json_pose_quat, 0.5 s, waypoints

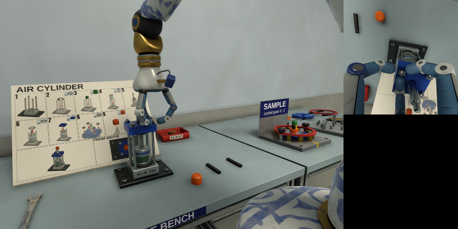R 489 127 1000, 0 1 -100, 41 91 1, 21, tips 0 -20 133, 16 10 132, -16 8 132. Base. Camera 25 334 1126, 85 -49 -20, -51 -86 -4
{"arm": {"position": [0.489, 0.127, 1.000], "rotation": [0.000, 0.212, 0.977, 0.003], "gripper": 0.021, "thumb": [0.000, -0.020, 0.133], "index": [0.016, 0.010, 0.132], "middle": [-0.016, 0.008, 0.132]}, "base": [0.000, 0.000, 0.000]}

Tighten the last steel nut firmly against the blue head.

{"arm": {"position": [0.489, 0.127, 0.996], "rotation": [-0.001, 0.212, 0.977, 0.002], "gripper": 0.012, "thumb": [0.000, -0.011, 0.133], "index": [0.016, 0.010, 0.133], "middle": [-0.009, 0.005, 0.133]}}
